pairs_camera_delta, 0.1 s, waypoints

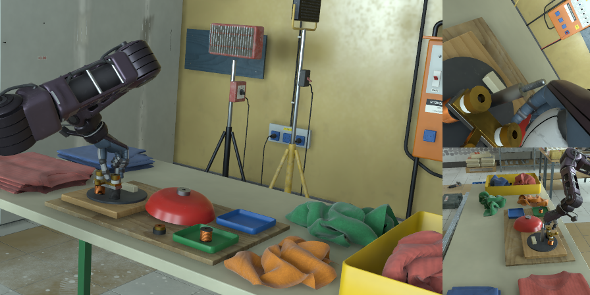R -280 73 1552, 13 99 4, 61 -12 78, 19, tips 12 17 105, 13 61 106, 5 37 62, -8 34 55, -18 34 49. Base. Camera 505, 7 -98 -20

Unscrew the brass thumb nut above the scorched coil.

position x=+0 y=-1 z=+0 rotation rx=-3.0 ry=+38.3 rz=+7.3 grip=+1 thumb thumb_x=+0 thumb_y=+0 thumb_z=+0 index index_x=+0 index_y=+0 index_z=+0 middle middle_x=+0 middle_y=+0 middle_z=+0 ring ring_x=+0 ring_y=+0 ring_z=+1 little little_x=+1 little_y=+0 little_z=-1 | base forward=+0 left=+0 turn_left=+0.0
